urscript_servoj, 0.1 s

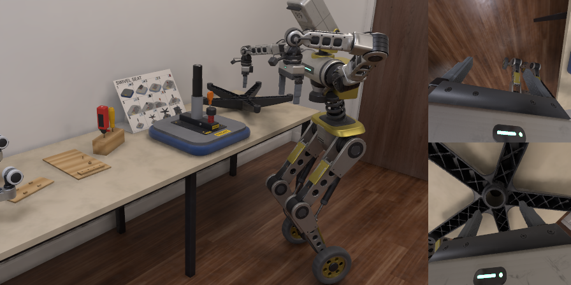R joints 91 109 -104 55 -83 79 -31, 117 -752 823, 0 0 -100, -40 -92 0, 82. L joints -13 127 24 95 126 -93 18, 388 382 1086, 0 0 -100, 0 -100 0, 110. Torso joints 337. Base. Camera 1103 1780 1528, -28 -88 -38, -96 29 2
servoj([1.5911, 1.9070, -1.8194, 0.9606, -1.4425, 1.3802, -0.5473]) # right
rq_move(66) # right
servoj([-0.2309, 2.2106, 0.4201, 1.6549, 2.2006, -1.6302, 0.3176]) # left
rq_move(0) # left
set_torso([0.337])
set_base([0.000, 0.000, 0.0000])

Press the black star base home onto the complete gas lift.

servoj([1.5901, 1.9070, -1.8169, 0.9613, -1.4433, 1.3820, -0.5466]) # right
